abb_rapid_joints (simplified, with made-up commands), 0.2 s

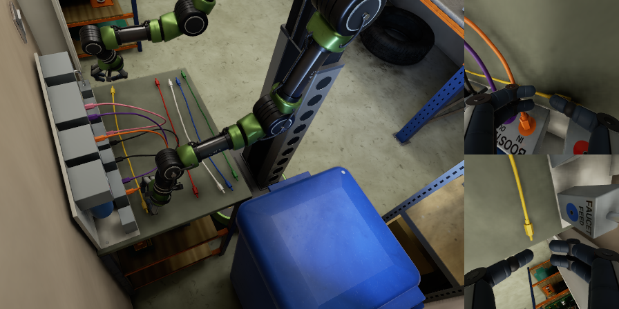R joints 9 19 66 -7 -111 10, 555 -337 72, 20 -26 -94, 94 -23 26, 22, tips 0 -20 130, 12 19 131, -12 19 131. L joints -1 7 73 -17 -60 -83, 572 185 22, 29 -43 -85, 18 90 -39, 19, tips 0 20 129, 12 -17 131, -12 -17 132. Torso joints 766. Base. Camera 639 678 1084, -33 -42 -84, -89 43 14
T_ROB_R: MoveAbsJ [8.6,19.5,66.1,-7.1,-111.1,10.0], v10, fine, tool0;
T_ROB_R: g_MoveTo 21.6;
T_ROB_R: Set_thumb [0.0,-19.9,129.7];
T_ROB_R: Set_index [11.5,18.9,130.6];
T_ROB_R: Set_middle [-11.5,18.7,130.5];
T_ROB_L: MoveAbsJ [-0.6,6.5,73.2,-17.2,-60.2,-83.1], v10, fine, tool0;
T_ROB_L: g_MoveTo 19.3;
T_ROB_L: Set_thumb [0.0,19.5,129.1];
T_ROB_L: Set_index [11.5,-16.7,131.4];
T_ROB_L: Set_middle [-11.5,-17.0,132.3];
Set_torso [766.2];
Set_base [0.0,0.0,0.0];

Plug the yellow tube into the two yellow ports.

T_ROB_R: g_MoveTo 21.8;
T_ROB_R: Set_thumb [0.0,-20.1,129.7];
T_ROB_R: Set_index [11.5,19.0,130.5];
T_ROB_R: Set_middle [-11.5,18.8,130.4];
T_ROB_L: MoveAbsJ [-1.6,4.6,80.7,-18.2,-67.4,-80.0], v150, fine, tool0;
T_ROB_L: g_MoveTo 25.3;
T_ROB_L: Set_thumb [0.0,20.1,129.3];
T_ROB_L: Set_index [11.5,-18.2,130.4];
T_ROB_L: Set_middle [-11.5,-24.8,135.7];
Set_base [-0.4,-0.1,0.0];
